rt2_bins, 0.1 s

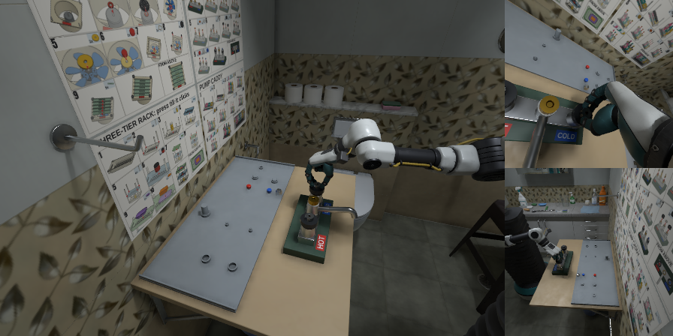R 453 -486 129, 0 0 -100, 85 -53 0, 15, tips 15 32 124, 25 62 125, 6 61 125, -10 40 59, -21 40 54. Base. Camera 594 200 638, 9 -83 -55, -100 -8 -3

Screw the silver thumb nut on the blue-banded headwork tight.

0 128 128 128 128 128 86 255 128 128 128 128 128 128 128 128 128 128 128 128 128 128 128 128 128 128
